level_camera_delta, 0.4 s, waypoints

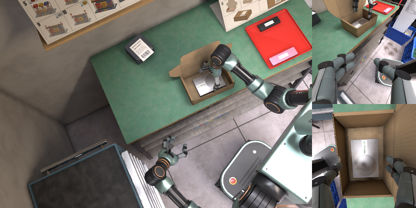R 57 1651 608, -19 98 -8, -39 0 92, 104, tips 0 -61 146, 12 59 147, -12 60 147. L -102 1594 272, 37 64 67, 87 0 -48, 46, tips 0 32 145, 12 -30 147, -12 -31 147. Base. Camera 2571, -12 95 28, 99 13 0

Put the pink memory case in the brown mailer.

R503480493500500499499t500501500i500501500m500500500 L500500500500500500501t500500500i500500501m500500500 B500500500
